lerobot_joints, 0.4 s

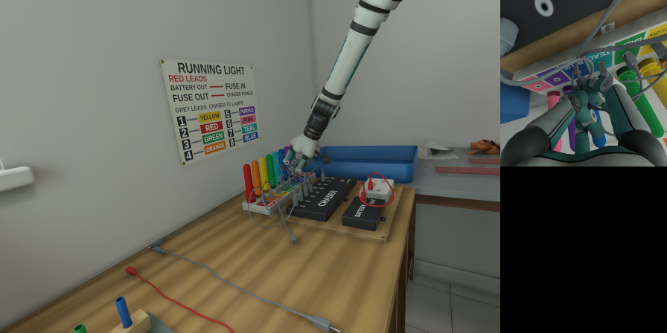R joints 28 47 95 57 17 -93, 695 -263 72, 53 0 -85, 83 24 51, 23, tips 0 31 92, 11 -2 143, 10 -6 122, 7 -16 111, -12 -3 143. Torso joints 659. Base. Camera 308 489 319, 59 -77 -24, -80 -58 -13
{"j1.pos": 27.7, "j2.pos": 46.9, "j3.pos": 94.7, "j4.pos": 56.8, "j5.pos": 16.9, "j6.pos": -93.5, "grip.pos": 15, "thumb_x.pos": 0.0, "thumb_y.pos": 30.5, "thumb_z.pos": 92.5, "index_x.pos": 11.5, "index_y.pos": -2.0, "index_z.pos": 143.5, "middle_x.pos": 9.7, "middle_y.pos": -6.2, "middle_z.pos": 121.6, "ring_x.pos": 6.8, "ring_y.pos": -15.5, "ring_z.pos": 110.6, "little_x.pos": -11.7, "little_y.pos": -3.2, "little_z.pos": 143.3, "t1.pos": 659.4, "forward.pos": 0.0, "left.pos": 0.0, "turn_left.pos": 0.0}

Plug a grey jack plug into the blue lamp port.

{"j1.pos": 28.0, "j2.pos": 47.1, "j3.pos": 95.9, "j4.pos": 67.8, "j5.pos": 16.4, "j6.pos": -104.7, "grip.pos": 15, "thumb_x.pos": 0.0, "thumb_y.pos": 27.6, "thumb_z.pos": 100.0, "index_x.pos": 2.8, "index_y.pos": -1.8, "index_z.pos": 139.0, "middle_x.pos": 6.2, "middle_y.pos": -9.1, "middle_z.pos": 116.5, "ring_x.pos": 12.9, "ring_y.pos": -17.9, "ring_z.pos": 99.6, "little_x.pos": -3.9, "little_y.pos": -2.6, "little_z.pos": 139.5, "t1.pos": 659.4, "forward.pos": 0.0, "left.pos": -0.1, "turn_left.pos": 0.0}
